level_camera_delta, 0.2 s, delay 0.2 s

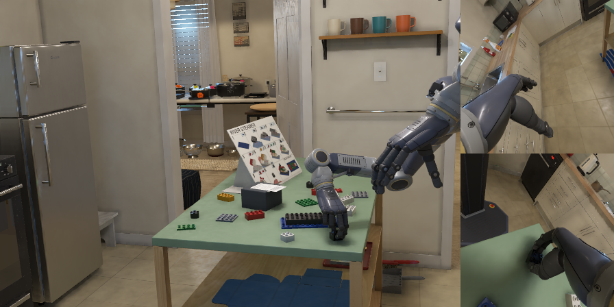R 305 605 1624, 0 100 0, 25 0 -97, 26, tips 15 26 124, 24 66 125, 7 67 125, -10 40 61, -21 40 55. L 330 290 1029, 0 100 0, 100 0 3, 96, tips 15 12 123, 21 -106 124, 4 -106 125, -13 -107 122, -28 -104 102. Base. Camera 1426, -1 20 98, 100 5 0

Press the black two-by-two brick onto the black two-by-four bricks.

R500478516500504500485t503530488i498484495m499485494r500501495l500501497 L500500500 B500500500
